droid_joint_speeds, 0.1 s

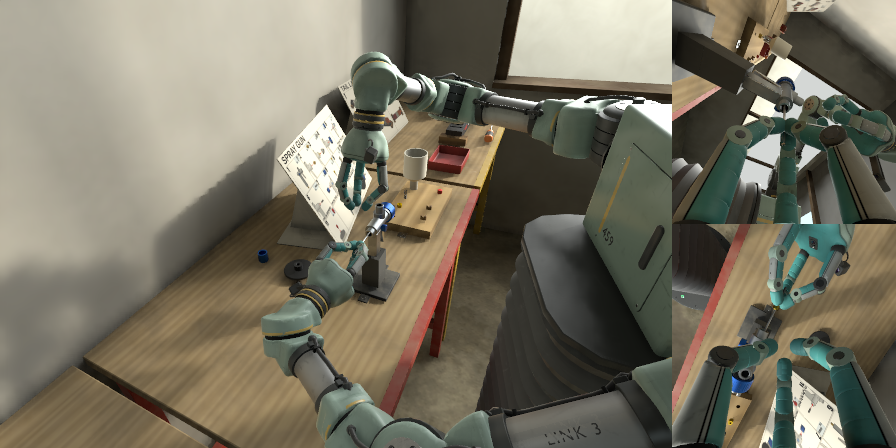R joints 84 45 -65 106 -126 117 -143, 501 -188 237, 10 26 -96, 96 -28 3, 16, tips 0 -16 146, 14 8 147, -14 8 147. L joints 59 15 -71 65 -49 73 -55, 494 -123 166, -31 -95 0, 83 -27 49, 0, tips 0 8 146, 7 -2 146, -9 1 147. Torso joints 407. Base. Camera 384 469 644, 20 -80 -57, -98 -21 -6

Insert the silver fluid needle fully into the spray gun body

[0.00, 0.00, 0.00, 0.00, 0.00, 0.00, 0.00, 0.89, 0.000, 0.000, 0.000, 0.000, 0.000, 0.000, 0.000, 0.000, 0.000, -0.02, 0.04, 0.00, 0.10, 0.00, -0.06, 0.04, 1.00, 0.000, 0.000, 0.000, 0.000, 0.000, 0.000, 0.000, 0.000, 0.000, 0.000, 0.000, 0.000, 0.00]
